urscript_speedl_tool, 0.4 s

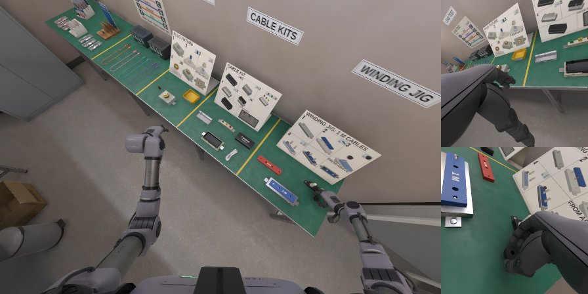R 586 945 31, 0 100 1, -16 -1 99, 34, tips 15 21 124, 23 70 126, 5 71 125, -11 40 66, -27 37 60. L -309 731 327, 0 100 0, -2 0 -100, 96, tips 15 12 123, 26 -105 124, 5 -106 125, -16 -106 122, -40 -102 103. Base. Camera 968, 0 93 36, 100 0 0

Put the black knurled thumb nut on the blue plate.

speedl(in_tool([0.000, 0.001, 0.007, 0.00, 0.00, 0.00]), a=5) # right
rq_move(201) # right
set_thumb([0.000, 0.011, 0.000]) # right
set_index([-0.002, -0.019, 0.000]) # right
set_middle([0.000, -0.016, 0.000]) # right
set_ring([0.000, 0.000, 0.000]) # right
set_little([0.000, 0.000, 0.000]) # right
speedl(in_tool([0.000, 0.000, 0.000, 0.00, 0.00, 0.00]), a=5) # left
rq_move(0) # left
set_thumb([0.000, 0.000, 0.000]) # left
set_index([0.000, 0.000, 0.000]) # left
set_middle([0.000, 0.000, 0.000]) # left
set_ring([0.000, 0.000, 0.000]) # left
set_little([0.000, 0.000, 0.000]) # left
set_base([0.000, 0.000, 0.000])
